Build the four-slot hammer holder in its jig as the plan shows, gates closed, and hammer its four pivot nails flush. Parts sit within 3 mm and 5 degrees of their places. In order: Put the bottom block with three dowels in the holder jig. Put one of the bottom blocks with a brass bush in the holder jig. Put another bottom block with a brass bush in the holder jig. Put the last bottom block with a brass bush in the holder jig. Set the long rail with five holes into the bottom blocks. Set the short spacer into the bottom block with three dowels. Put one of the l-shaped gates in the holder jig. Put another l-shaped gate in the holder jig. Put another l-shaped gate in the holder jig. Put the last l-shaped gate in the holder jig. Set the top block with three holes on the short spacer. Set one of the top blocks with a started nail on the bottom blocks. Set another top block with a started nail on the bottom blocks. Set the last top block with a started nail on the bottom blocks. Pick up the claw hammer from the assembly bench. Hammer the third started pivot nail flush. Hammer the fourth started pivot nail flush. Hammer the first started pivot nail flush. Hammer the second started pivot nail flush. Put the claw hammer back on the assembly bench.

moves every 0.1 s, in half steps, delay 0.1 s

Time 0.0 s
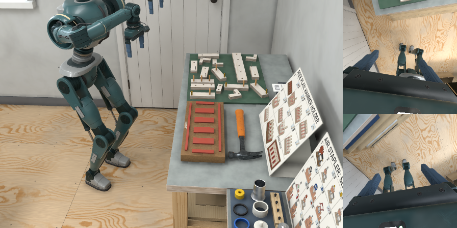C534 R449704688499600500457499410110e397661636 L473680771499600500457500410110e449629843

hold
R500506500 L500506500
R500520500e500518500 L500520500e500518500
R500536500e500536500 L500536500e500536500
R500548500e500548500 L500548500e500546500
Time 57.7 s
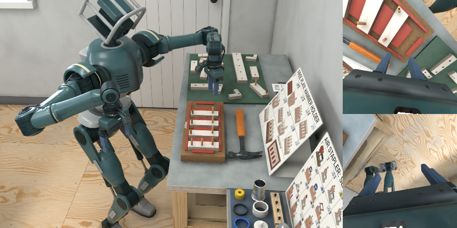C534 R444718522499600500442500419110e374687515 L547727629499600500456500590055e542689701

L590500569500436500500
L588500571500438498500
L586500571502440498500
L588500569502438500500
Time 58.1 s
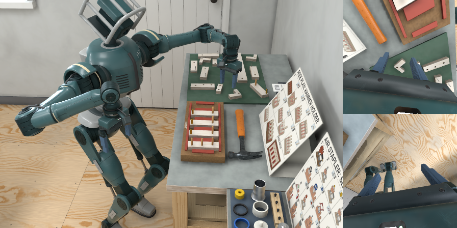C534 R444718522499600500442500419110e374687515 L563727642499600499424500565058e540690709

L588500567500438500500
L588500567500438498500e496494508
L588502569502438498500e496492506
L588506569502438498500
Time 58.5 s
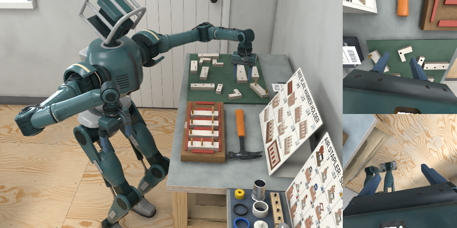C534 R444718522499600500442500419110e374687515 L582727656499600500403499524058e538690713

L586516565500440498500
L584530563500442498500
L573542556502450498500
L552556537502464498500
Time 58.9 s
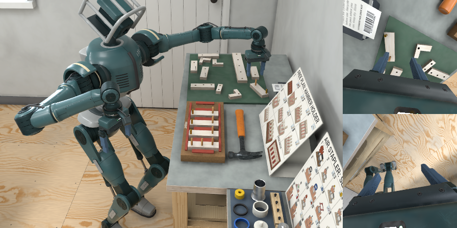C534 R444718522499600500442500419110e374686515 L600732670499600500402499481058e539690711

L533558522500478498500
L515546509
L504528502500498500500
L500512498
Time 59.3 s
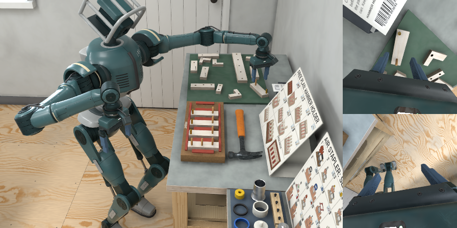C534 R444718522499600500442500419110e374686515 L606742675500600500406500467058e540694708

L500504498
hold
hold
L502508500
L502516500
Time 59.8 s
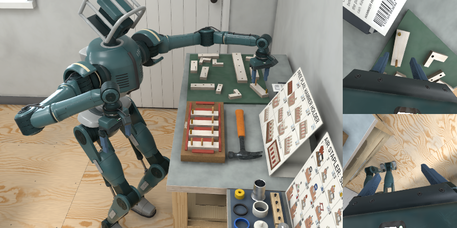C534 R444718522499600500442500419110e374686515 L607743675500600500406500467058e540694708

L504530500500498498500
L504540498
L502544500
L502540500
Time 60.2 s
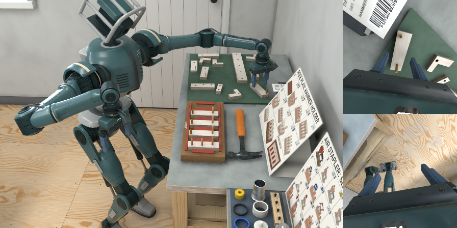C534 R444718522499600500442500419110e374686515 L607750675501600500406501466058e540696708

L502530500
L500520498
hold
L500502500
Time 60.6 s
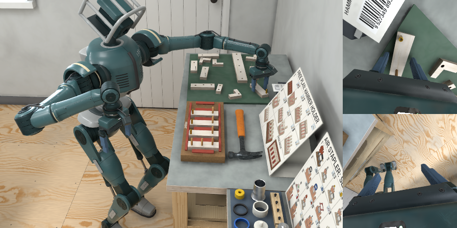C534 R444718522499600500442500419110e374686515 L607756675501600500406501466058e540699708

hold
L500500500500500500470
L500500500
hold
hold
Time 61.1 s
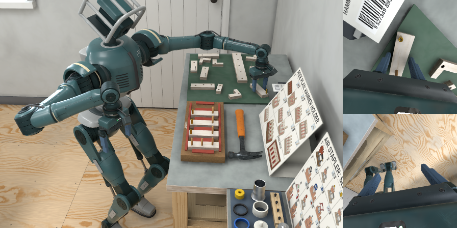C534 R444718522499600500442500419110e374686515 L607756675501600500406501466044e540699708

hold
hold
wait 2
L500490500e500488502
L500476500
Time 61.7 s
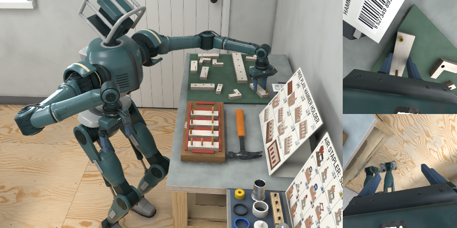C534 R444718522499600500442500419110e374686515 L607756675501600500406501466037e540699708

L500454500
L498434500
L494414498500504500500
L488402493500510500500
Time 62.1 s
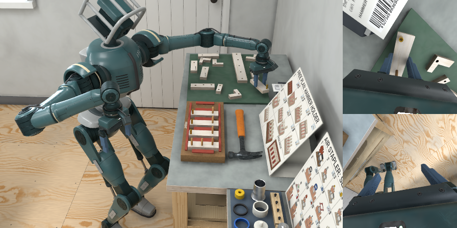C534 R444718522499600500442500419110e374687515 L607747675501600500406501466037e540695708

L465410480500528500500
L442430465502546500500
L427454456502556500500
L421474452500562502500
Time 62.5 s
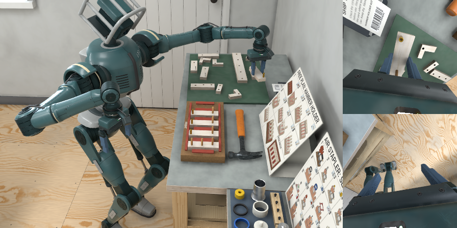C534 R444718522499600500442500419110e374687515 L600729670501600500401501485037e539690711

L421490450500564502500e491496519
L421498450500564502500e491494517
L419500450500562502500
L419500450500562502500
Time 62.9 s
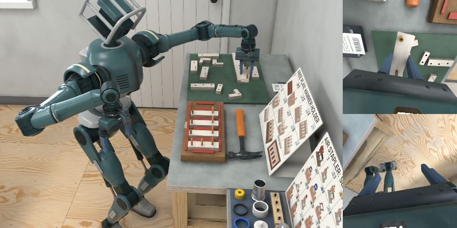C534 R444718522499600500442500419110e374687515 L584725660501600500405501530037e537689716

L421502450500564502500
L419502448500564502500
L419502448500564502500
L421500450500564502500
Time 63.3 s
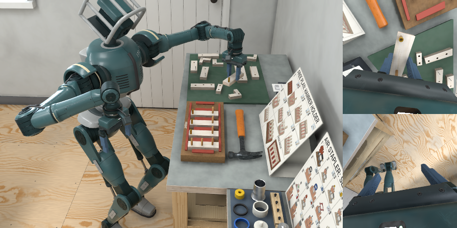C534 R444718522499600500442500419110e374687515 L567725650501600500428501569037e537690716

L421502450500562500500
L421504450500562500500
L421508450500562502500e514496467
L423518452500562502500e514496465
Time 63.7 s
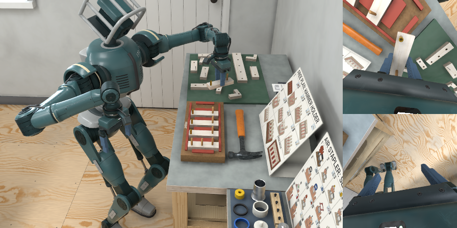C534 R444718522499600500442500419110e374687515 L549725640501600500467501594037e539690711

L431540456500554500500
L444560465500544500500
L469570480500526502500
L490570493
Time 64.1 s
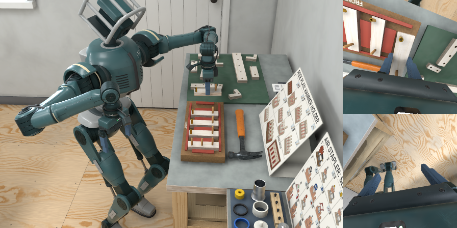C534 R444718522499600500442500419110e374687515 L535733631500600500506500600037e542691704

L500552500
L500532500
L500514500
hold
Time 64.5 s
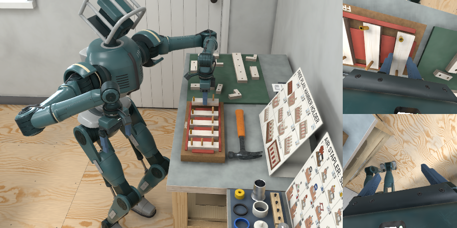C534 R444718522499600500442500419110e374687515 L533745630499600500510500599037e542696704

hold
hold
L500502500498498500500
L498504500
L498508500
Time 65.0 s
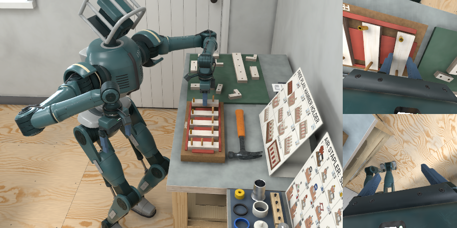C534 R444718522499600500442500419110e374687515 L533746630499600499509501600037e541696705

L500510500
L500512500
L500512500
L500512500
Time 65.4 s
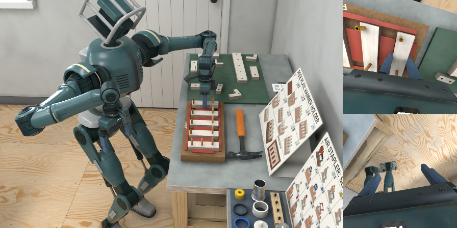C534 R444718522499600500442500419110e374687515 L533748630499600499509501600037e541697705

L500510500
L500510500
L500512500
L500500500500500500500
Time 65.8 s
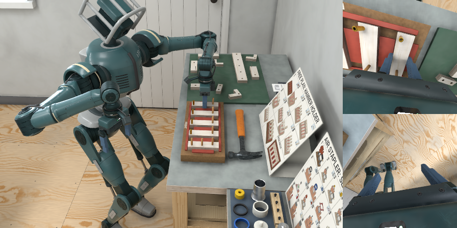C534 R444718522499600500442500419110e374687515 L533749630499600499509501600037e541698705

hold
hold
hold
hold
hold
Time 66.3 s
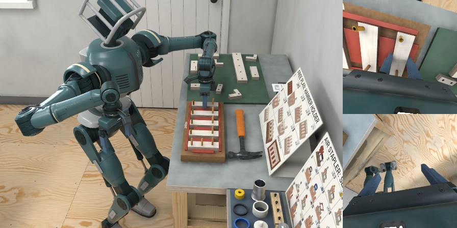C534 R444718522499600500442500419110e374687515 L533749630499600499509501600037e541698705

L500500500500500500512
hold
hold
hold
hold
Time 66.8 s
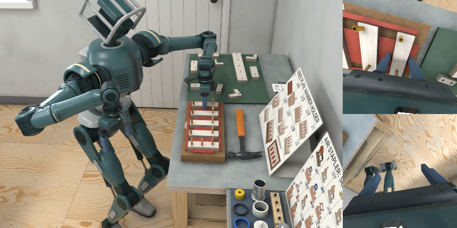C534 R444718522499600500442500419110e374687515 L533749630499600499509501600049e541698705

L500494500
L500482500
L500462500
L500442500500498500500
L507428516500492500500
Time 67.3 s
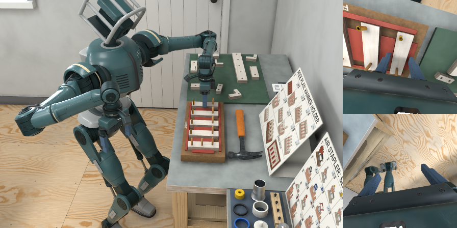C534 R444718522499600500442500419110e374687515 L533745630499600499509501600049e541697705

L516422535500486500500
L530436562502476502500
L543460584502466502500
L550482597500460500500
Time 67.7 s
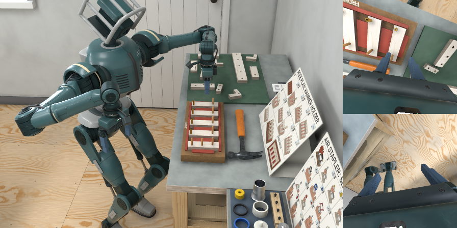C534 R444718522499600500442500419110e374687515 L537730637499600499499501600049e539692710

L550492599500458500523
L550496599502460500500
L550498599502460500500
L550500599502458500500
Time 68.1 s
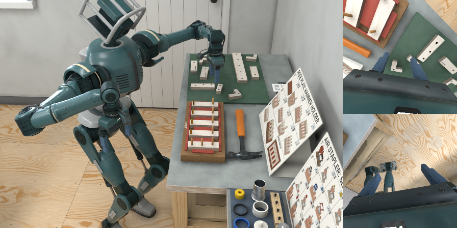C534 R444718522499600500442500419110e374687515 L547727657499600499470501595063e529692727

L550500599502458500500
L552500599502458500500
L550500599500460500500
L550502599500460500500
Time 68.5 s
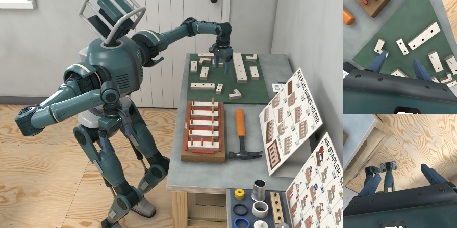C534 R444718522499600500442500419110e374687515 L558727678499600499442500582072e519692739

L550500599502458500500
L550500597502458500500
L550500597502460500500
L550500597502460498500
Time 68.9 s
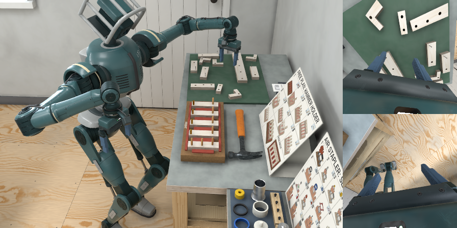C534 R444718522499600500442500419110e374687515 L569727699499600499420500560072e513692744

L550500597502458498500
L550506599500458500500
L552510597500460500500
L549522593502462500500
